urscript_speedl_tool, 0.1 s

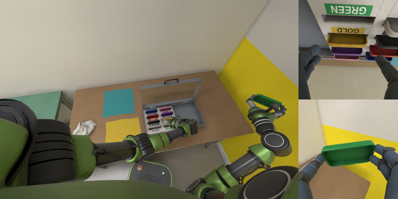R 568 512 302, 70 18 69, 72 -11 -69, 91, tips 0 -55 146, 12 57 146, -12 50 147. L 159 877 373, -10 79 60, -99 -2 -13, 109, tips 0 64 145, 12 -62 147, -12 -63 146. Base. Camera 1825, 0 85 53, 100 0 0

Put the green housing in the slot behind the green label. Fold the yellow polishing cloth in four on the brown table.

speedl(in_tool([0.000, 0.000, 0.000, 0.00, 0.00, 0.00]), a=5) # right
rq_move(101) # right
set_thumb([0.000, 0.000, 0.000]) # right
set_index([0.000, 0.000, 0.000]) # right
set_middle([0.000, 0.000, 0.000]) # right
speedl(in_tool([-0.060, 0.012, -0.026, 0.17, -0.14, -0.48]), a=5) # left
rq_move(34) # left
set_thumb([0.000, 0.000, 0.000]) # left
set_index([0.000, 0.000, 0.000]) # left
set_middle([0.000, 0.000, 0.000]) # left
set_base([0.000, 0.000, 0.00])
